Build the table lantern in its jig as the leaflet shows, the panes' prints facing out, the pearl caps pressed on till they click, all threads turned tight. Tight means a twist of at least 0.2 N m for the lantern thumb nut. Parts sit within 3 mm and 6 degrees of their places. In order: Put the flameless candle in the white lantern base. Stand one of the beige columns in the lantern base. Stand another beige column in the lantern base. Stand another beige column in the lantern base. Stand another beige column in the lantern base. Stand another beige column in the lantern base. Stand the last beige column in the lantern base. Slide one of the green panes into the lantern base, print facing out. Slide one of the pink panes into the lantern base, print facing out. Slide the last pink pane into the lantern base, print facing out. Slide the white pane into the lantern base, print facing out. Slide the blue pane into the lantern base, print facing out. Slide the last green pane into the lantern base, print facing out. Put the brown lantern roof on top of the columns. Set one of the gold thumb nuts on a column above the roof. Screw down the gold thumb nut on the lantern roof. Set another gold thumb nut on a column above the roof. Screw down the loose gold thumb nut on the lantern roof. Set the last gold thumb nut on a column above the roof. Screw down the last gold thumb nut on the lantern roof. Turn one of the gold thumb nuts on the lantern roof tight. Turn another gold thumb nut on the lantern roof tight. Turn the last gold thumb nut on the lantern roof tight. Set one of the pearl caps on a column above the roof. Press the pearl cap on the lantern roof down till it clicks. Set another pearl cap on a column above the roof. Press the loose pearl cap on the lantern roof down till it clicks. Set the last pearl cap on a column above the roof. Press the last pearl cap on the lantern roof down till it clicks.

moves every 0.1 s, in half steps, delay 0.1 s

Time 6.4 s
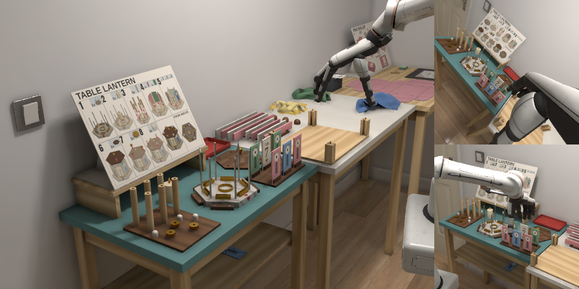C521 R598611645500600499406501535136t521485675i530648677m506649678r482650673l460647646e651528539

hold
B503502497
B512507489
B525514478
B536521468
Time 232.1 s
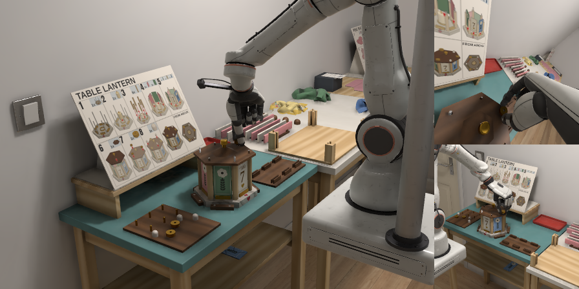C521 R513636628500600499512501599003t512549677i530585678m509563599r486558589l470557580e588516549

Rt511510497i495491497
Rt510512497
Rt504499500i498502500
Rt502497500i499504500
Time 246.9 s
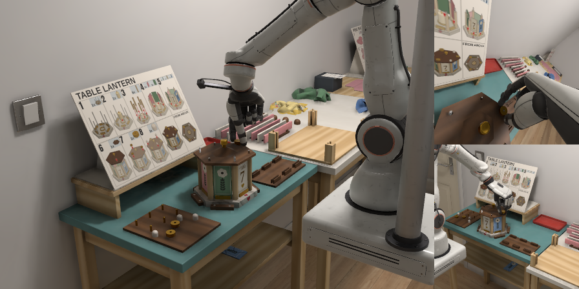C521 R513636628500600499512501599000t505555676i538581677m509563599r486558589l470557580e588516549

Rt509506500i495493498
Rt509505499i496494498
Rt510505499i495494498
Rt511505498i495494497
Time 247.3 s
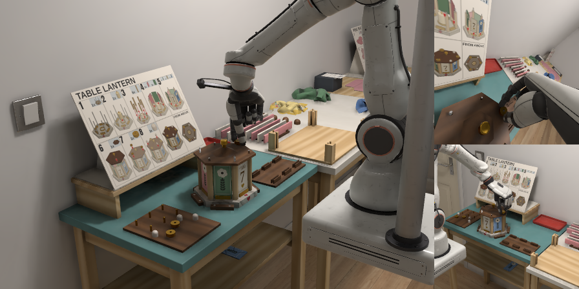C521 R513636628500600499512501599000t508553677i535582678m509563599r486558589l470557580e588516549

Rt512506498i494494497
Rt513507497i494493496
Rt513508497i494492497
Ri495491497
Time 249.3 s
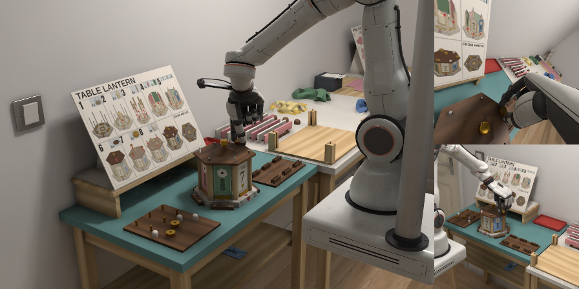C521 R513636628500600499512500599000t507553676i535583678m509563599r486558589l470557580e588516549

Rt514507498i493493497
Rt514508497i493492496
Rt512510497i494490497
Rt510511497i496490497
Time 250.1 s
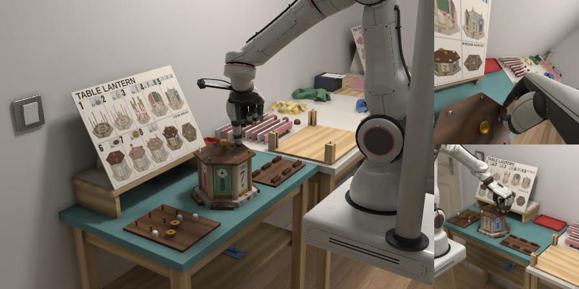C521 R513636628500600499512501599011t521545676i522590677m509563599r486558589l470557580e588516549

Rt492499500i508501500
Rt485504500i513496500
Rt484508500i515492500
Rt490509500i509492500
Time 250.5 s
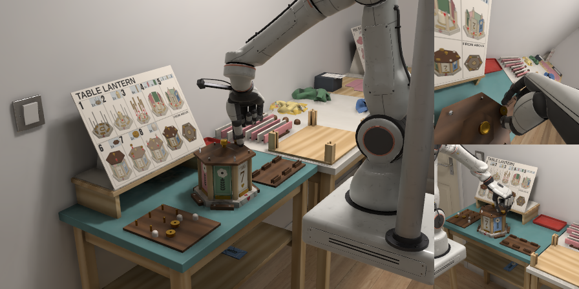C521 R513636628500600499512501599010t509545676i533589678m509563599r486558589l470557580e588516549

Rt499510500i502491499
Rt507511499i496490498
Rt509511498i494489497
Rt509506499i495493498
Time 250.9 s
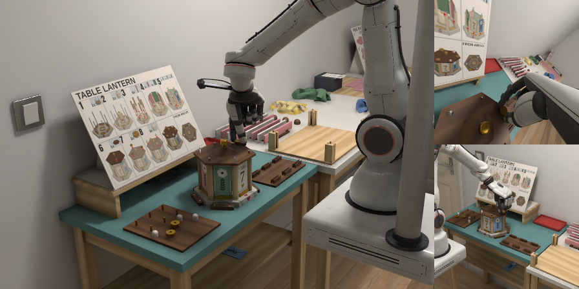C521 R513636628500600499512501599000t506555676i537580677m509563599r486558589l470557580e588516549

Rt510505500i496494498
Rt510505499i495494497
Rt511505498i494494497
Rt512506498i493494497
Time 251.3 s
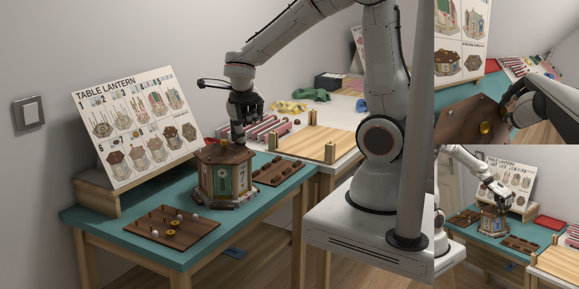C521 R513636628500600499512500599000t509552677i533583678m509563599r486558589l470557580e588516549

Rt513507497i494493497
Rt512509497i494492497
Rt511510497i495491497
Rt510511497
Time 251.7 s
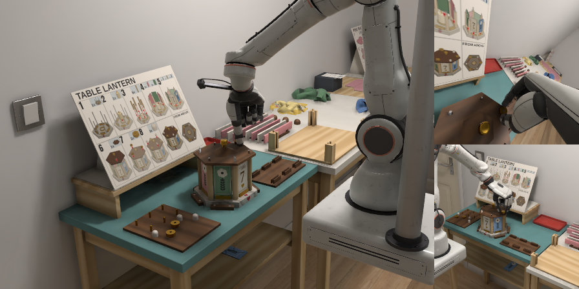C521 R513636628500600499512500599007t517547677i524587678m509563599r486558589l470557580e588516549

Rt505499500i498502500
Rt502496499i499505499
Ri500505499
Rt495498500i505502500
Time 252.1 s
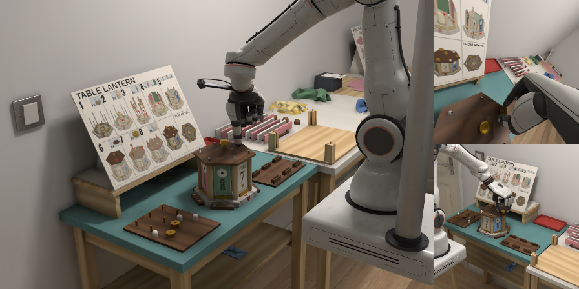C521 R513636628500600499512501599012t521544676i522591677m509563599r486558589l470557580e588516549

Rt488502500i512498500
Rt484507500i515493500
Rt486509500i512492500
Rt495509500i504492500
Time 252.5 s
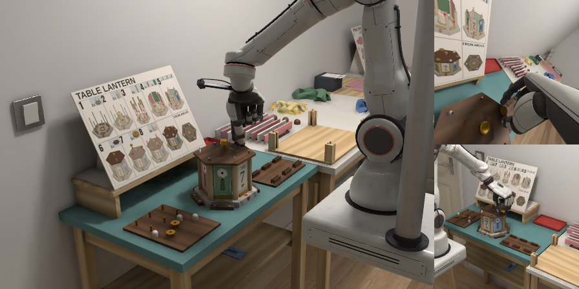C521 R513636628500600499512501599007t506547676i537587677m509563599r486558589l470557580e588516549

Rt504510499i498491498
Rt509512498i494489497
Rt510507500i495492498
Rt510506500
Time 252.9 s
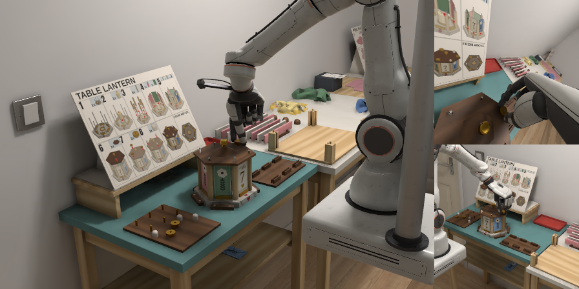C521 R513636628500600499512501599000t505554676i536582678m509563599r486558589l470557580e588516549

Rt511506499i496493497
Rt511506498i494493497
Rt512506498i493493497
Rt513507498i493493497
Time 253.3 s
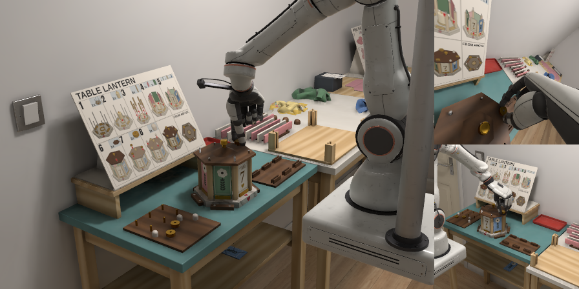C521 R513636629500600499512500599002t509551677i532585678m509563599r486558589l470557580e588516549

Rt514508497i494491496
Rt512510496i495490496
Rt510511496i496490496
Rt504499500i497501500
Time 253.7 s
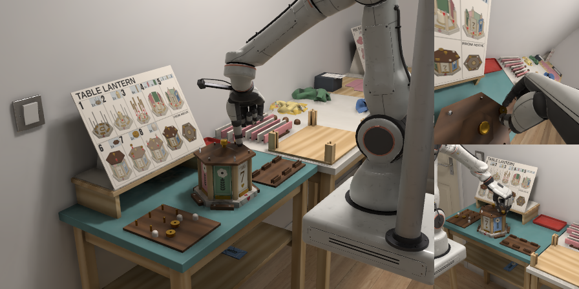C521 R514636628500600499512501599006t519548676i524587678m509563599r486558589l470557580e588516549

Rt502497500i499503500
Rt501495500i500505500
Rt497497500i503503500
Rt490500500i509500500
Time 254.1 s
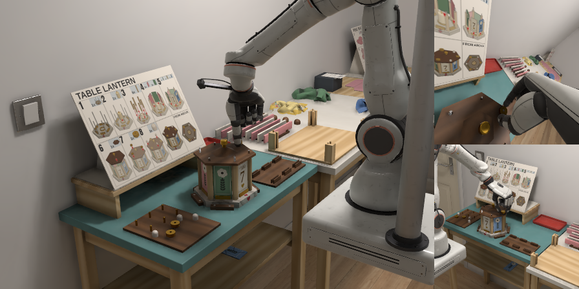C521 R513636628500600499512501599013t521543677i523592678m509563599r486558589l470557580e588516549

Rt484505500i514495500
Rt485509500i514492500
Rt492509500i508492500
Rt501510499i500491498
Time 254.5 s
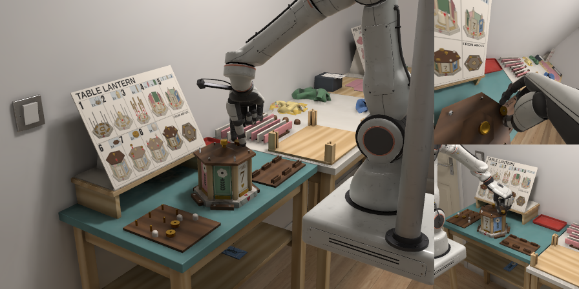C521 R513636628500600499512501599002t503550677i540584678m509563599r486558589l470557580e588516549

Rt508511498i495489497
Rt509510498i494490497
Rt509506500i496494499
Rt510505500i496494498
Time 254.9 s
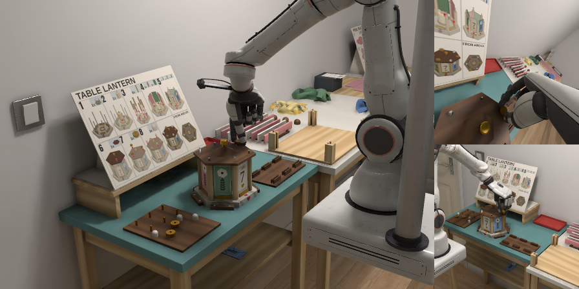C521 R513636628500600499512501599000t506555676i536580677m509563599r486558589l470557580e588516549

Ri495494497
Rt511505498i494494497
Rt512506498i493494497
Rt513507497i493493497
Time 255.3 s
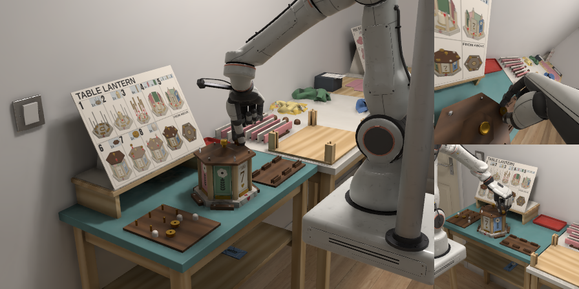C521 R513636628500600499512500599002t511550677i531585678m509563599r486558589l470557580e588516549

Rt513509497i494492497
Rt512510497i496491497
Ri498490497
Rt504499499i498502499
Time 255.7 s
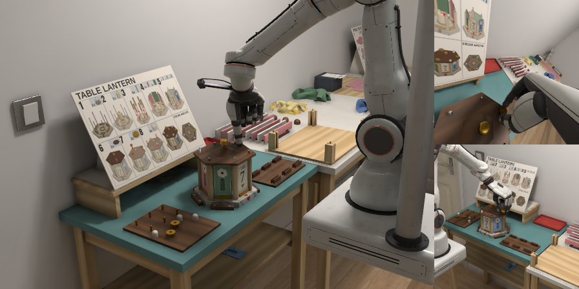C521 R514636628500600499512500599007t519547677i523587678m509563599r486558589l470557580e588516549

Rt502496499i499505499
Rt500496500i501505500
Rt494499500i507502500
Rt487503500i513497500
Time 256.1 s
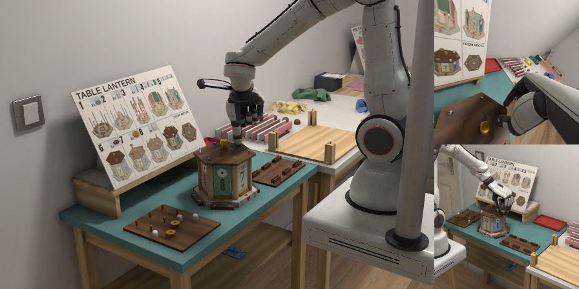C521 R513636628500600499512501599013t520543677i523592677m509563599r486558589l470557580e588516549

Rt484508500i515493500
Rt488509500i510492500
Rt497509499i503492499
Rt505511499i496490498
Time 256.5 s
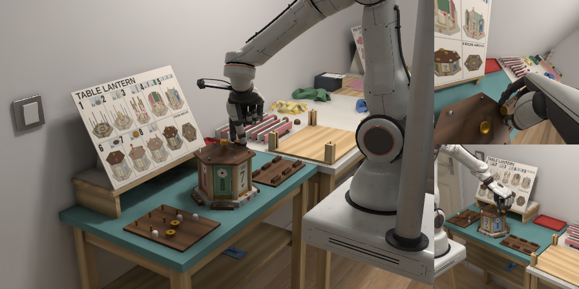C521 R513636628500600499512501599000t503552677i539583677m509563599r486558589l470557580e588516549

Rt509511499i494489498
Rt510507500i495492499
Rt510506499i496493498
Rt511506499i496493497
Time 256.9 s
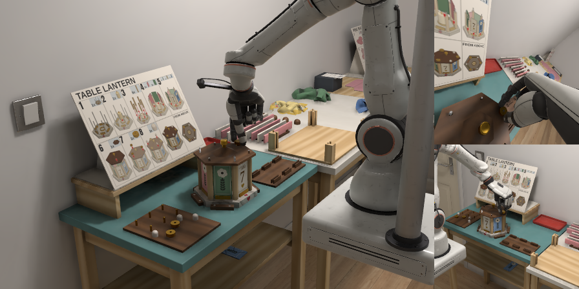C521 R513636628500600500512500599000t506554677i536582678m509563599r486558589l470557580e588516549

Rt512506498i495494496
Rt513506498i494493497
Rt513507497i493493496
Rt512509497i493491497
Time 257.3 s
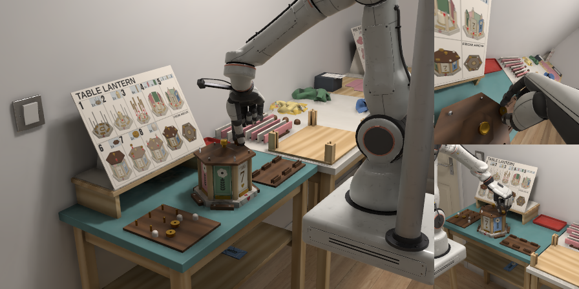C521 R513636628500600499512500599004t513549677i530586678m509563599r486558589l470557580e588516549

Rt511510497i494491497
hold
Rt503499500i497501500
Rt502496499i499504499
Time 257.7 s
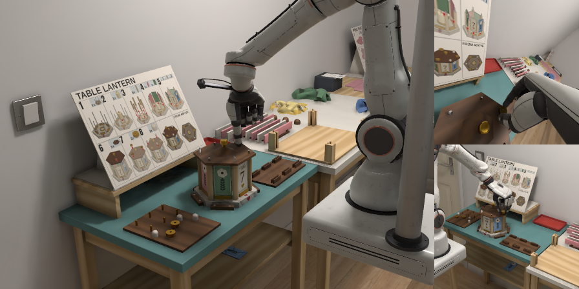C521 R513636628500600499512500599006t520548677i523587678m509563599r486558589l470557580e588516549

Rt501495499i500505499
Rt496497500i504503500
Rt489501500i510499500
Rt484506500i515494500
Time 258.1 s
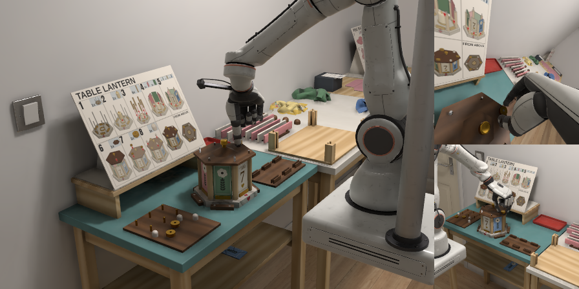C521 R513636628500600499512501599013t516543677i527592678m509563599r486558589l470557580e588516549

Rt485509500i513492500
Rt493509500i506492500
Rt503510500i499491499
Rt509511499i495489498
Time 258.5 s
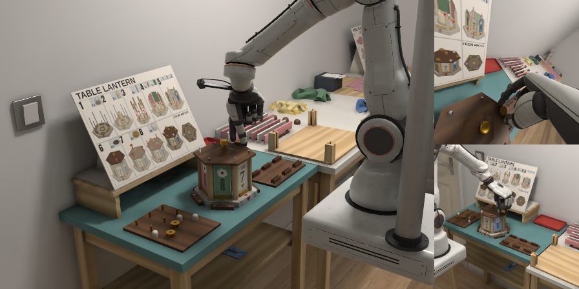C521 R513636628500600499512501599000t504554677i539581677m509563599r486558589l470557580e588516549

Rt510507499i495492498
Rt509505499
Rt510505499i496494497
Rt511505499i495495497
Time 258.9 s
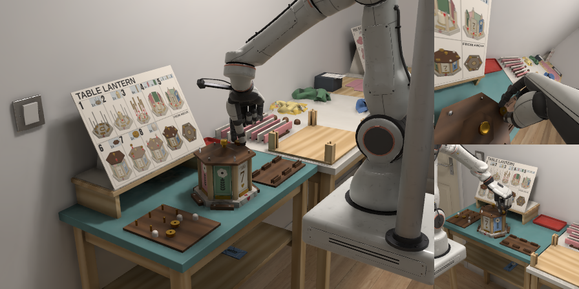C521 R513636628500600499512500599000t507554676i536581678m509563599r486558589l470557580e588516549

Rt511506498i493495497
Rt512506498i493494497
Rt512508497i493493497
Rt512509497i494491497
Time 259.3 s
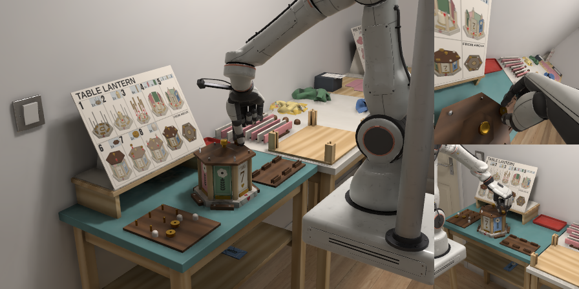C521 R513636628500600499512500599004t513549677i528586678m509563599r486558589l470557580e588516549

Rt511510497
Rt506500500i497501500
Rt504498500i499503500
Rt502496499i499505499
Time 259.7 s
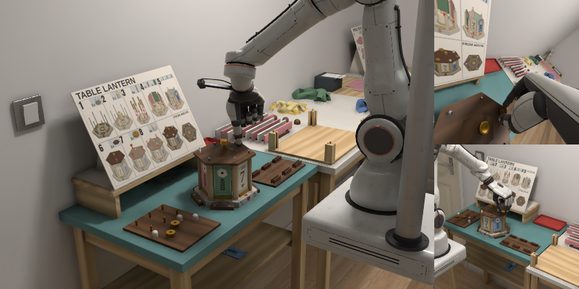C521 R513636628500600499512500599009t520545677i522589678m509563599r486558589l470557580e588516549

Rt499497499i502503499
Rt492499500i508501500
Rt485504500i513496500
Rt484508500i514493500
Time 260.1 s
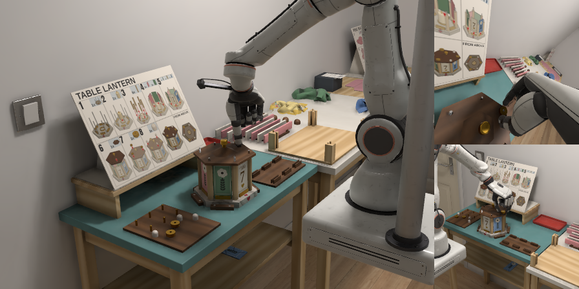C521 R513636628500600499512501599013t516543677i528591678m509563599r486558589l470557580e588516549

Rt490509500i509492500
Rt499510499i502491499
Rt507511499i496489498
Rt509511498i494489497
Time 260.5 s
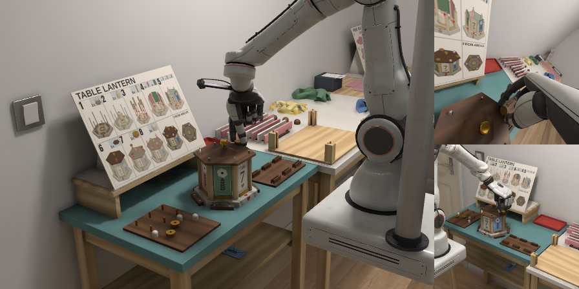C521 R513636628500600499512501599000t505554676i538581677m509563599r486558589l470557580e588516549

Rt510506500i495493498
hold
Rt511505499i496494497
Rt512506498i494494497
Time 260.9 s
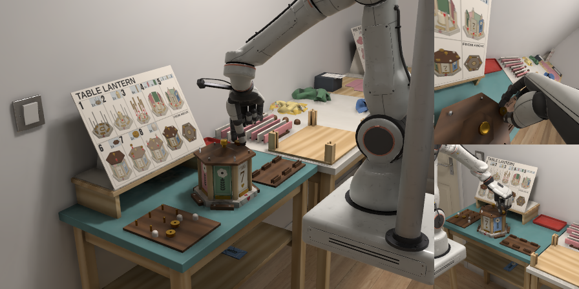C521 R513636628500600499512500599000t506554677i536582678m509563599r486558589l470557580e588516549

Rt513506498i493494497
Rt514507498i493493497
Rt513509497i494491497
Rt511510497i495490497
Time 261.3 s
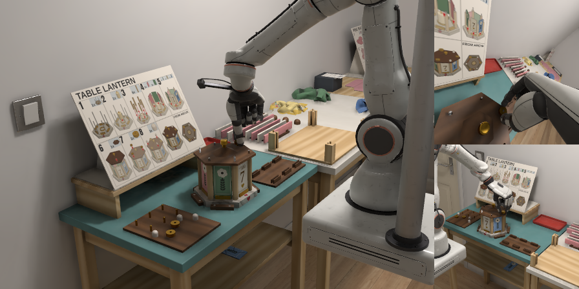C521 R513636628500600499512500599005t517548677i526587678m509563599r486558589l470557580e588516549

hold
Rt503498499i498502499
Rt501495499i499505499
Rt500495500i500505500
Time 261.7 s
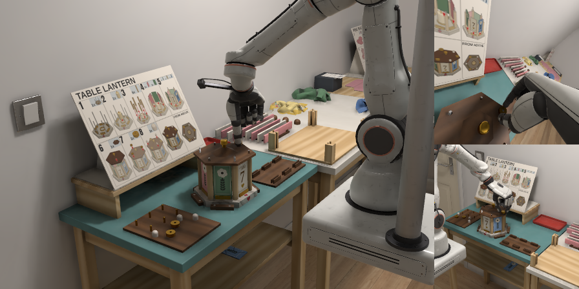C521 R513636628500600499512501599009t521546676i522589677m509563599r486558589l470557580e588516549

R500500500t494497500i505503500
Rt488502500i512498500
Rt484507500i515493500
Rt486509500i512492500
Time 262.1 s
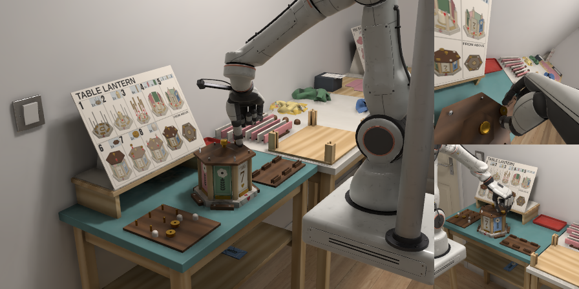C521 R513637628500600499512501599009t509545677i534589678m509563599r486558589l470557580e588516549

Rt495509500i504492500
Rt504510499i498491498
Rt509511498i494489497
Rt510507499i495492498
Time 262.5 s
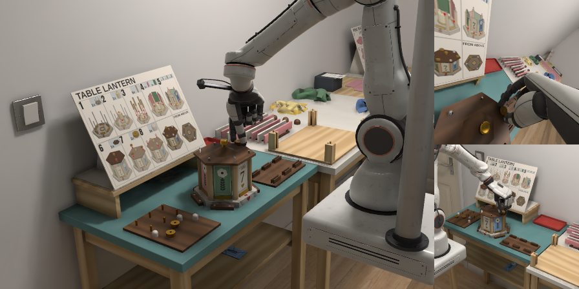C521 R513637628500600499512501599000t506555676i537580677m509563599r486558589l470557580e588516549

Ri496494498
Rt510505500i496494498
Rt511505499i495494497
Rt512506498i494494497
